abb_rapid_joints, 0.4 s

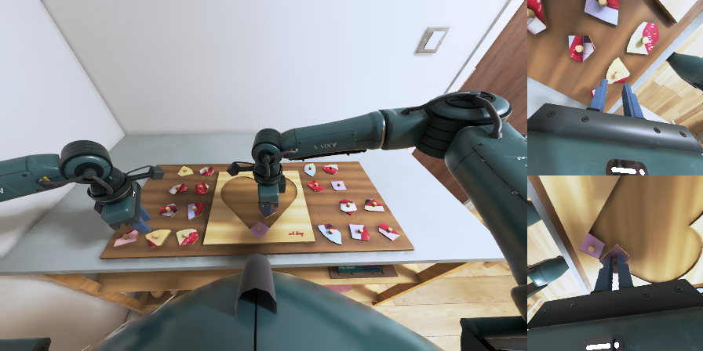R joints 95 18 -106 101 -88 75 -9, 411 -21 76, 0 0 -100, 100 1 0, 11. L joints 93 73 -102 125 -95 81 -15, 360 298 89, 1 -1 -100, -92 -39 0, 27. Torso joints 365. Base. Camera 111 -2 497, 71 -2 -70, -3 -100 0
T_ROB_R: MoveAbsJ [95.0,17.7,-105.9,100.7,-87.9,75.0,-8.7], vmax, fine, tool0;
T_ROB_R: g_MoveTo 10.7;
T_ROB_L: MoveAbsJ [93.0,73.1,-102.2,124.6,-94.8,81.2,-15.5], vmax, fine, tool0;
T_ROB_L: g_MoveTo 26.7;
Set_torso [365.3];
Set_base [0.0,0.0,0.0];

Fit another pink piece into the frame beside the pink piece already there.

T_ROB_R: MoveAbsJ [93.6,10.3,-104.7,96.4,-87.9,75.3,-13.8], vmax, fine, tool0;
T_ROB_R: g_MoveTo 0.0;
T_ROB_L: MoveAbsJ [91.9,82.9,-101.5,119.5,-94.5,81.3,-53.2], vmax, fine, tool0;
